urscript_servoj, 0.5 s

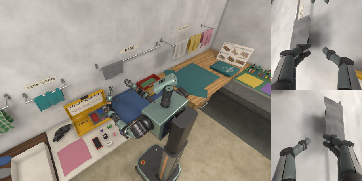R joints 17 -3 82 128 -29 -138, 702 -128 1076, 81 37 45, -50 5 87, 32, tips 0 -25 145, 12 24 146, -12 24 146. L joints 27 -3 69 116 -45 -126, 715 63 1077, 66 -63 42, 50 -5 -86, 32, tips 0 25 145, 12 -24 146, -12 -24 146. Torso joints 700. Base. Camera -301 562 2072, 56 -47 -69, -66 -75 -3
servoj([0.2984, -0.0603, 1.4282, 2.2365, -0.5019, -2.4149]) # right
rq_move(190) # right
set_thumb([0.000, -0.025, 0.145]) # right
set_index([0.012, 0.024, 0.146]) # right
set_middle([-0.012, 0.024, 0.146]) # right
servoj([0.4708, -0.0602, 1.2027, 2.0322, -0.7821, -2.1972]) # left
rq_move(190) # left
set_thumb([0.000, 0.025, 0.145]) # left
set_index([0.012, -0.024, 0.146]) # left
set_middle([-0.012, -0.024, 0.146]) # left
set_torso([0.700])
set_base([0.000, 0.000, 0.0000])

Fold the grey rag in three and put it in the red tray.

servoj([0.2918, -0.0645, 1.4117, 2.4020, -0.5812, -2.6126]) # right
rq_move(188) # right
set_index([0.012, 0.024, 0.147]) # right
set_middle([-0.012, 0.024, 0.147]) # right
servoj([0.4891, -0.0587, 1.1564, 2.1310, -0.8566, -2.3385]) # left
rq_move(189) # left
set_thumb([0.000, 0.026, 0.145]) # left
set_middle([-0.012, -0.025, 0.146]) # left
